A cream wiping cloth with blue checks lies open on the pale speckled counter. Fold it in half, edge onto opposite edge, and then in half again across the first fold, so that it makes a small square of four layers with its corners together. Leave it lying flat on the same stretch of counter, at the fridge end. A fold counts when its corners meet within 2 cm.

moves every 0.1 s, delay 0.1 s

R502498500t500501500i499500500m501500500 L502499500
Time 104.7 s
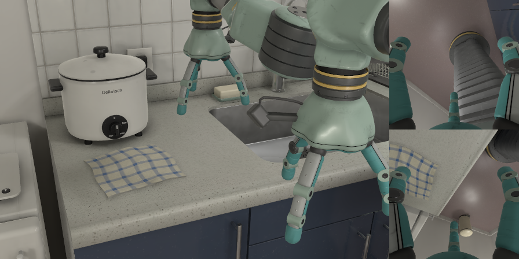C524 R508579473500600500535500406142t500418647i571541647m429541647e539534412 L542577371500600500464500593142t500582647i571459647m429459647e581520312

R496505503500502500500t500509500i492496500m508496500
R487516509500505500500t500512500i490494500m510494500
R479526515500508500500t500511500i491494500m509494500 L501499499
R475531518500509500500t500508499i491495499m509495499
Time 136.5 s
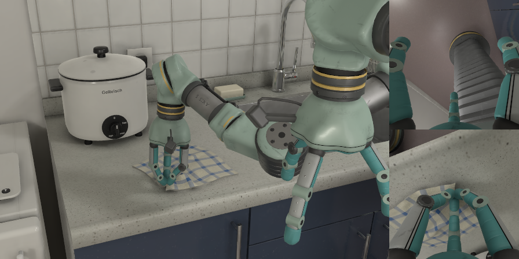C524 R487621471485598490413491548000t500494648i504504647m491506647e541583427 L541577371500600500464500593142t500582647i571459647m429459647e581519312

R524463521483509525500t500533475i464478462m537478465e488463492
R528476519483509524500e487461498
R533492519483508524500i466478464e487464506
R536503518483508525500e484459517
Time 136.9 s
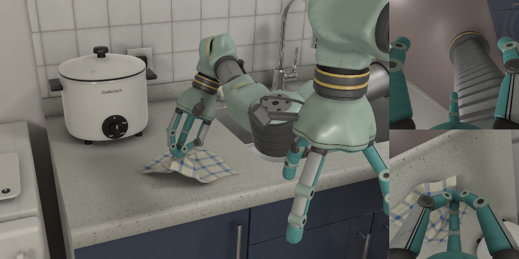C524 R495611478454585474423477560000t500495647i503504646m493505646e537569425 L542577371500600500464500593142t500582647i571459647m429459647e581519312

R539510517483508525500e481454534
R540513516483508524500e479447556
R540515515484508523500e482448580
R539515514485507522500
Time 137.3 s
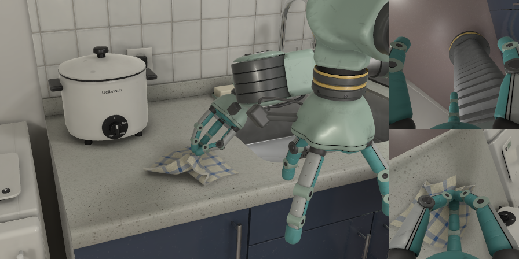C524 R507615484429561466438469573000t500495647i503505646m493505646e530551443 L542577371500600500464500593142t500582647i571459647m429459647e581520312

R537515515487505520500
R535514517490503517500
R535514519492503514500
R533513519493502512500
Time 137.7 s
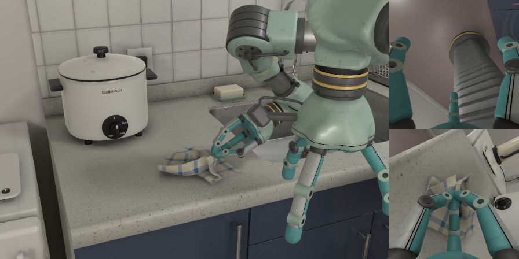C524 R518620489416539463450468580000t500496647i503505646m493505646e533544481 L542577371500600500464500593142t500582647i571459647m429459647e581520312

R524508513495502509500
R513503507
hold
hold
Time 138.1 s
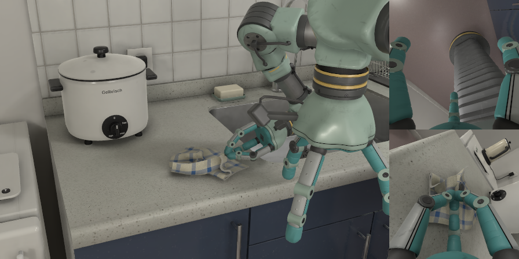C524 R524622493412531463454467583000t500496647i503505646m493505646e540547497 L542577371500600500464500593142t500582647i571459647m429459647e581520312

hold
hold
hold
hold
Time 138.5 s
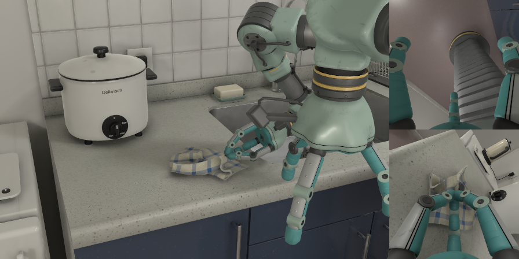C524 R524623493412531463454467582000t500496647i503505646m493505646e540547497 L542577371500600500464500593142t500582647i571459647m429459647e581520312

R502499501
hold
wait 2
R489494490505497491500e479491454 Le498501502
R476488480510495483500e466482410
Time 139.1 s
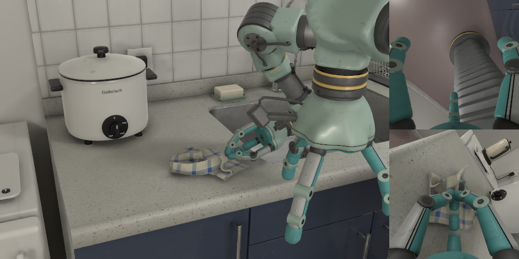C524 R524623493412531463454468582000t500496647i503505646m493505646e539546495 L542577371500600500464500593142t500582647i571459647m429459647e581520312

R465483472515493477500e464481375
R463482471517494475500e478496364
R465485472517494475500e494517365
R467488471516493476500e507527379
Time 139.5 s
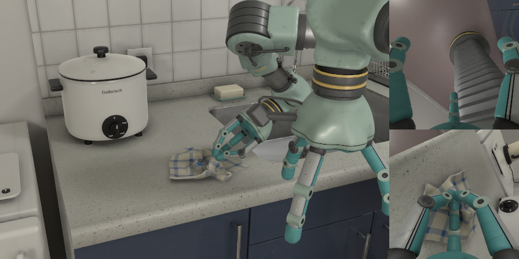C524 R513619485428560464438470573000t500496647i503505646m493505646e529542452 L542577371500600500464500593142t500582647i571459647m429459647e581520312

R469493470516493476500e517532399
R470496471516493476500e521528420
R470498471517493476500e521523439
R470500471517492477500
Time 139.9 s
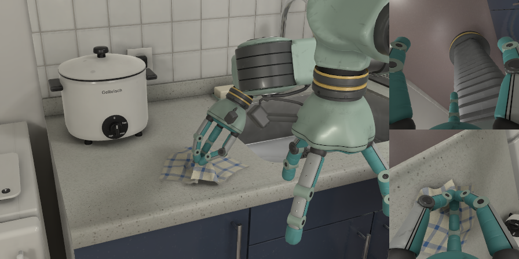C524 R503618476453584472424477561000t500496647i503505646m493505646e535551423 L542577371500600500464500593142t500582647i571459647m429459647e581519313

R470505471517492477500
R469508472517492478500
R469513473516493479500
R469517475515493481500
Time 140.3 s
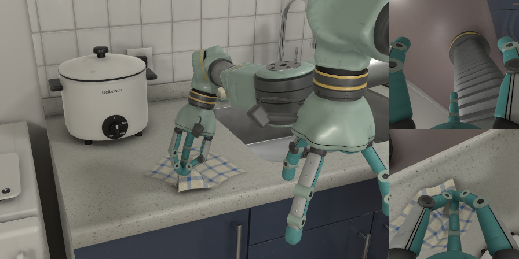C524 R492621466481597486414490549000t500496647i503505646m493505646e539558414 L542577371500600500464500593142t500582647i571459647m429459647e581520312

R471517478512495485500
R476515481508496489500
R485509487504498494500m534483468
R494504494502499498500
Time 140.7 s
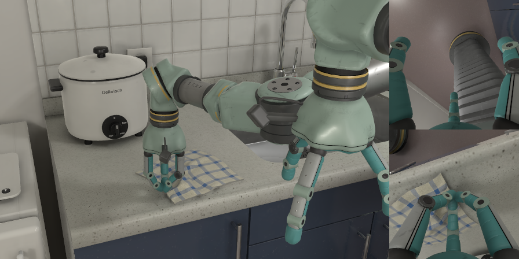C524 R482627459500600499410500543000t500496647i501506646m493501645e538563417 L542577371500600500464500593142t500582647i571459647m429459647e581520312

Rt500530476
R501498499i468476464
hold
Rt500527479i470478468m533485471
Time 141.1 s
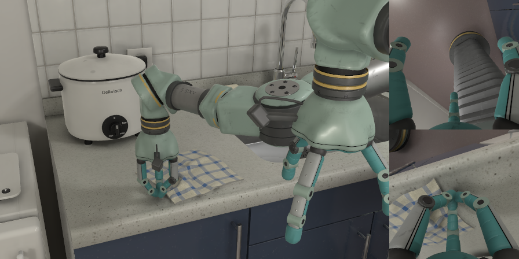C524 R481628459500600500409500542000t500496647i501506646m492501645e539564417 L542577371500600500464500593142t500582647i571459647m429459647e581520312

Rt500522484i476482476m526489479
Rt500516489i483485484m519493486
Rt500509494i491490492m512498493
R501498499t500502498i499495498m504503499
Rt500502498i500495498m503503500
Rm503503499
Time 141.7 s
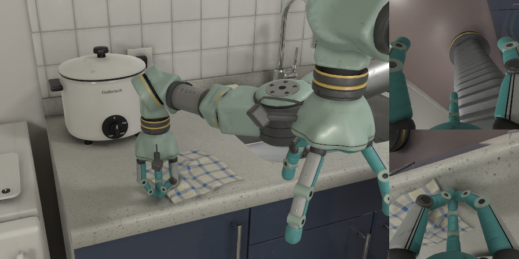C524 R481628458500600500409500542000t500493647i504506647m491503646e539564417 L542577371500600500464500593142t500582647i571459647m429459647e581520312

Rt500503498
Rm503501499
Ri497496498
R503492501500495500500t500499499i501498499m500502500
R504481504500487500500t500483502i515507502m487510502
R506475508500479500500t500465501i531516502m473518502
